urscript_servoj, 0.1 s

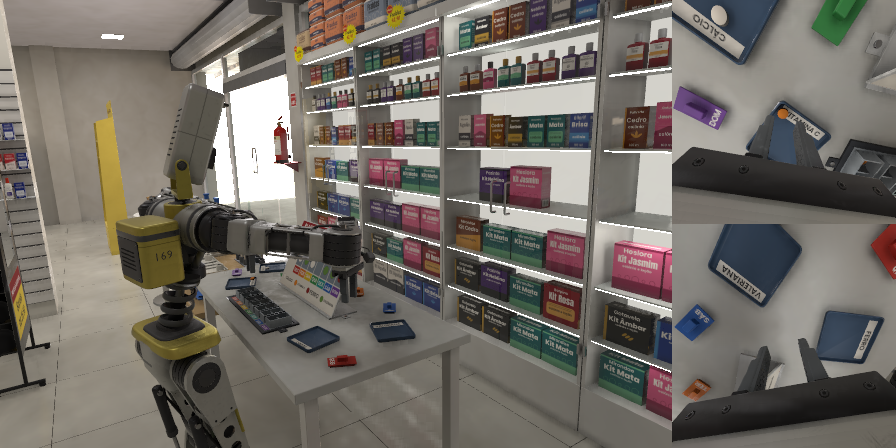R joints 80 70 -86 117 -95 87 -58, 379 -301 101, 0 0 -100, -97 -25 0, 40. L joints 96 59 -115 98 -90 70 -157, 444 316 51, 0 0 -100, -26 -97 0, 28. Torso joints 473. Base. Camera -534 -1210 589, 68 71 -20, 71 -70 -5
servoj([1.3939, 1.2293, -1.4952, 2.0378, -1.6602, 1.5170, -1.0195]) # right
rq_move(162) # right
servoj([1.6804, 1.0331, -2.0033, 1.7153, -1.5638, 1.2272, -2.7332]) # left
rq_move(190) # left
set_torso([0.473])
set_base([0.000, 0.000, 0.0000])

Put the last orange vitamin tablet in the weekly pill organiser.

servoj([1.3937, 1.2287, -1.4951, 2.0369, -1.6601, 1.5170, -1.0197]) # right
servoj([1.6411, 1.0173, -2.0098, 1.6955, -1.5820, 1.1891, -2.7996]) # left
rq_move(255) # left
set_base([0.000, 0.000, 0.0001])
